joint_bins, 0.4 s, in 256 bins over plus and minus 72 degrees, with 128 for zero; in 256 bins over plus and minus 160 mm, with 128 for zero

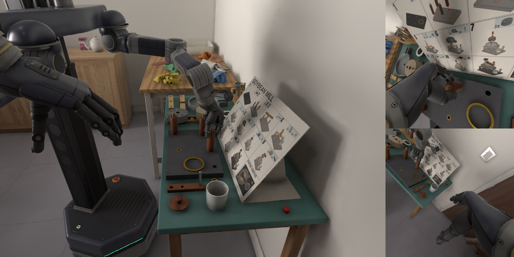R joints 75 90 -42 60 94 -107 -44, 440 -510 1094, 0 0 -100, 82 57 0, 96, tips 15 -12 123, 21 106 124, 4 106 125, -13 107 122, -28 104 102. L joints -11 85 -90 42 68 -96 116, 580 -42 845, -13 -24 -96, -43 -86 27, 26, tips 15 -26 125, 24 -68 126, 6 -67 126, -10 -40 66, -21 -39 60. Torso joints 498. Base. Camera 707 -766 1301, -23 83 -51, 97 26 -1

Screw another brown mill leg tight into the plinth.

128 128 128 128 128 128 128 255 128 128 128 128 128 128 128 128 128 128 128 128 128 128 128 143 128 126 150 125 150 68 25 131 105 115 126 140 122 127 135 122 128 128 126 128 128 126 128 128 128 128
